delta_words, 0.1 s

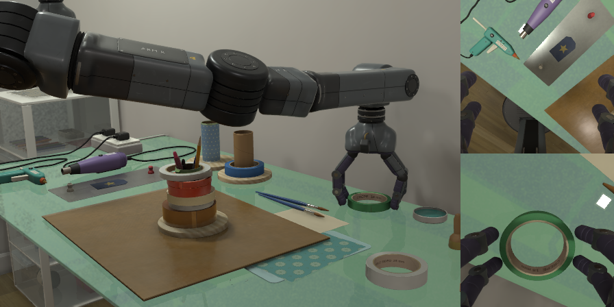R 303 439 1296, 0 100 0, -94 0 35, 96, tips 22 -58 176, 22 58 176, -22 59 176, -22 -59 176. L -437 160 1505, 0 100 0, 98 0 -18, 151, tips 22 88 176, 22 -88 176, -22 -88 176, -22 88 176. Camera 457, -1 24 97, 100 3 0

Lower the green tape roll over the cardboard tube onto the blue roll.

R right 0 tipaway 0 close 6t500500500i500494500m500495500r500505500 L right 0
